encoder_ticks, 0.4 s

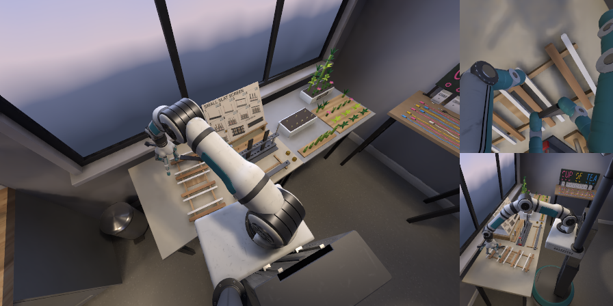R joints -24 64 73 0 42 113, 643 266 145, 0 0 -100, 2 -100 0, 57, tips 0 -35 145, 102 -33 138, 23 30 146, -22 28 146, -102 -33 138. Torso joints 861. Base. Camera 8 161 1015, 50 -23 -83, -41 -91 0
1770,2775,2883,2047,2529,3335,57,0,-35,145,102,-33,138,23,30,146,-22,28,146,-102,-33,138,861,0,0,2048

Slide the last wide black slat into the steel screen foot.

1844,2658,2995,2045,2539,3263,54,0,-35,145,102,-33,138,21,29,146,-20,28,146,-102,-33,138,861,0,0,2048
